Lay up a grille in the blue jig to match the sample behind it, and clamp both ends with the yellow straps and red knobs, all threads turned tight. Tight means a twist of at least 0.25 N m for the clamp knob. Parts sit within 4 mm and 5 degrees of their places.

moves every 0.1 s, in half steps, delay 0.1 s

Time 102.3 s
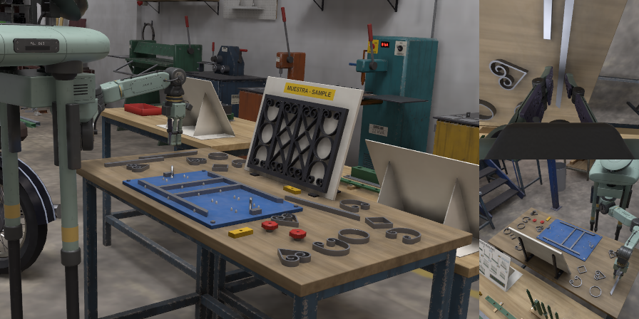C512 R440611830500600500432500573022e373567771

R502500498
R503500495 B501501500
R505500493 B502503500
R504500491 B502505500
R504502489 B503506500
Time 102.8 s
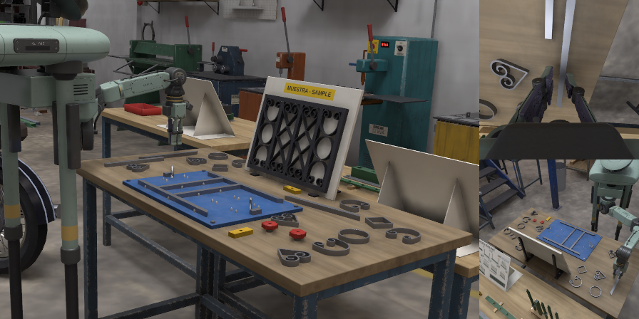C512 R440611830500600500432500573022e372567772

R507500484 B504507500
R508500482 B505508500
R508500480 B506509501
R509500477 B506510501
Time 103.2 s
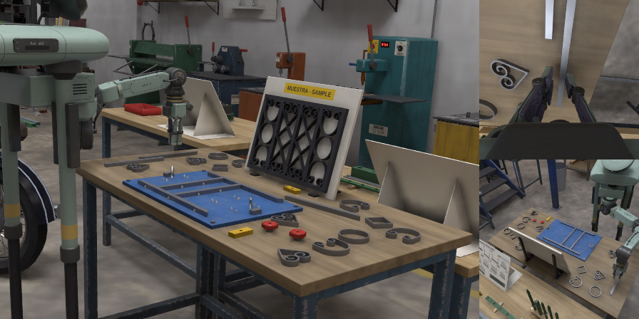C512 R440611829500600500432500573022e369568776

R511500475 B507511500
R512500473 B507512500
R510500471 B508513501
R511500469 B508514501
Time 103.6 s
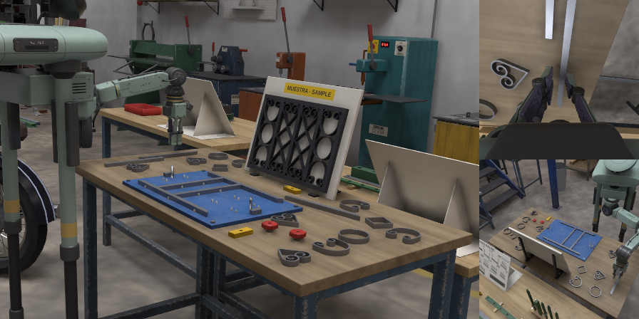C512 R440611829500600500432500573022e366568782

R512500471e496496499 B508514500
R514502470e493494497 B508514500
R513500468 B508514500
R513500468 B508514501
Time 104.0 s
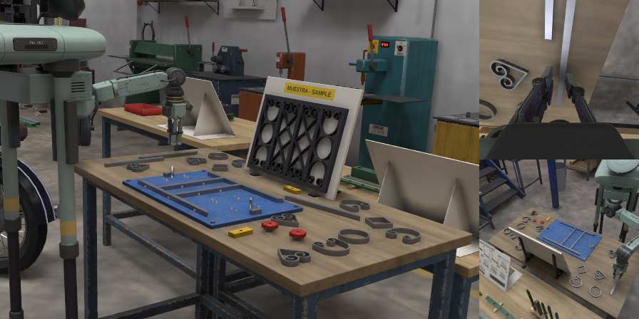C512 R440611829500600501431500573022e362568788

R512500471 B508514501
R512500471 B508513500
R512500471 B508513500
R512500473 B507512500
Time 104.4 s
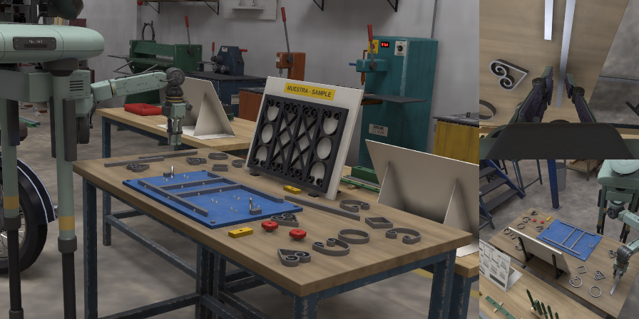C512 R440611829500600500431500573022e359568795

R511500475498502500500 B507512501
R509500475 B506511501
R508500480 B506510500
R508500482 B505508500
